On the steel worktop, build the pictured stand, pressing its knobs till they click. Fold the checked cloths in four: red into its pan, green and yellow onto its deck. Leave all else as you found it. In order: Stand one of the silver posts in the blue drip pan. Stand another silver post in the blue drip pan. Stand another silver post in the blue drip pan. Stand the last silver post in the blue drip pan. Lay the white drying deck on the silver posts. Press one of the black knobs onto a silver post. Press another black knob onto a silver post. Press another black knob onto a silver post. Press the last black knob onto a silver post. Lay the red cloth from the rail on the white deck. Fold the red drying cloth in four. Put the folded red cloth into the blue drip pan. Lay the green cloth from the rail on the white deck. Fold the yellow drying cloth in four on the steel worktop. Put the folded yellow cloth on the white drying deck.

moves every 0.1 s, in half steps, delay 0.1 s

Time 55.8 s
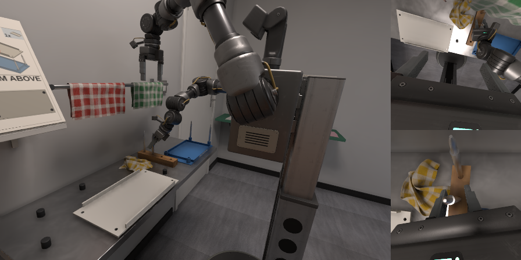C516 R444601503443582509516500599035e511515545 L453508466500600500540500592110e497434406

R500498500500500500465
hold
hold
hold
hold
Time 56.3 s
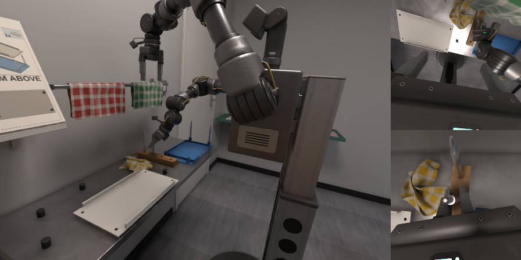C516 R444601503443582509516500599012e511514545 L453508466500600500540500592110e497434406

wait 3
R500496500
R500490500
R500478500
R501470498
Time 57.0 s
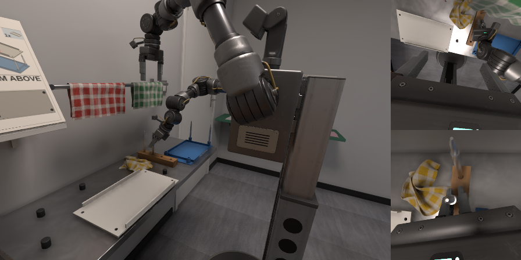C516 R444600503443582509516500599011e511514545 L453508465500600500540500592110e497434406

R503466499
R510466498501498498500
R525468494500492500500
R545470489500486500500
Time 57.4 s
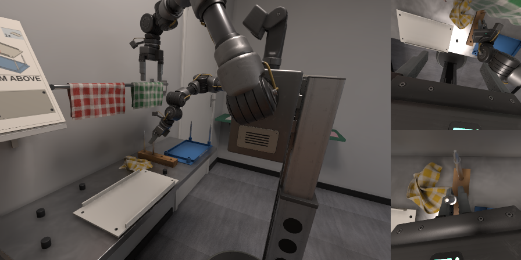C516 R444594503443582509516500599011e512510545 L453508465500600500540500592110e497434406

R568476484500478500500
R580478481500472500500e534480541
R591484482500468500500e542484547
R593488482500466500500
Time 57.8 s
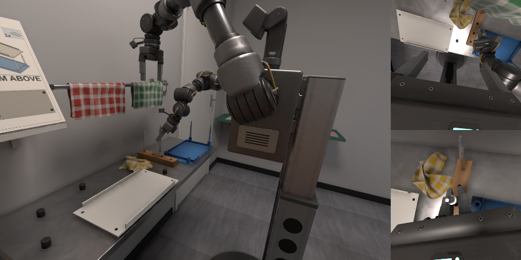C516 R456589500442582501502500600011e517506552 L453508465500600500540500592110e497434406

R592494484501464498500
R591496486499462497500
R593498487499460497500
R593498487498460499500
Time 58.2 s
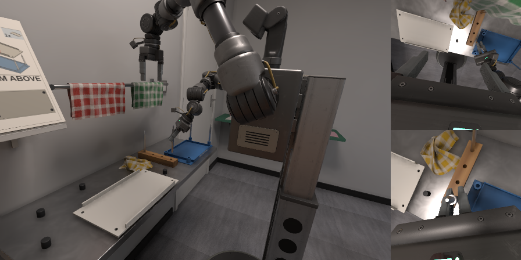C516 R474587497444582488479500598011e527505561 L453508465500600500540500592110e497434406

R586500488500464500500
R576506490500468500500e557522538
R557516492500476500500e546526529
R538524496498484499500e537528520
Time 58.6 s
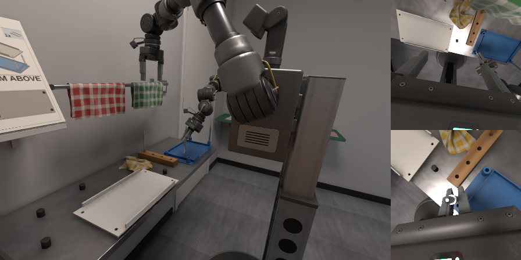C516 R491587495449582475455500589011e540510571 L454508466500600500540500592110e497434406

R517524497e520526510
R507520499e511524505
R500508500
hold
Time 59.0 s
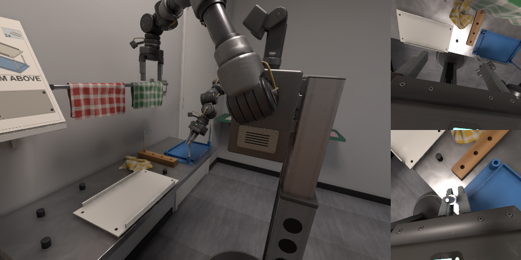C516 R496591494451582470449501586011e544515573 L453508466500600500540500592110e497434406

R498500499
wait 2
R500500500
R500502500
R500506500
